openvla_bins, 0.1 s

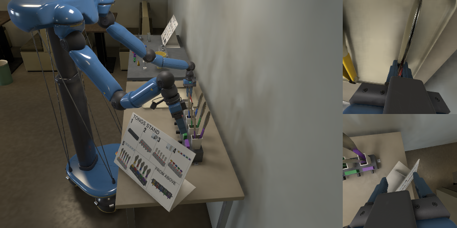R 47 57 1060, 32 88 36, 7 36 -93, 71. L 139 -149 1878, -1 93 38, 99 -3 11, 15. Base. Camera 992, 4 -81 -58

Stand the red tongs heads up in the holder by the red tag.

128 128 128 128 128 128 193 128 125 125 128 128 129 21 128 128 128
